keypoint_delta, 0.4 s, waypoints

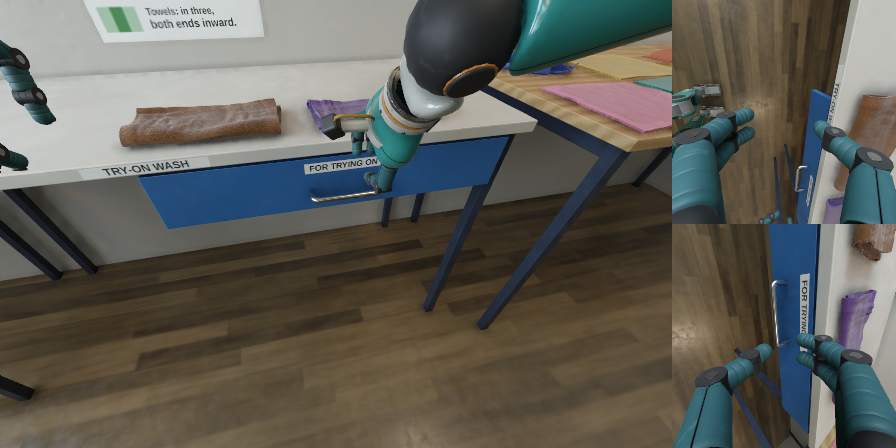R 49 211 366, -15 77 63, -17 -64 75, 27, tips 0 -22 145, 12 22 147, -12 22 147. L -322 118 264, -3 99 13, -19 -14 97, 65, tips 0 42 145, 12 -41 147, -12 -41 146. Base. Head -12 43. Camera 1048, 0 68 73, 100 0 0

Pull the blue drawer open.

R492562526500503497498497503t500499500i500501500m500501500 L500500500499499504501500496t500501500i500500500m500500500 B500500500
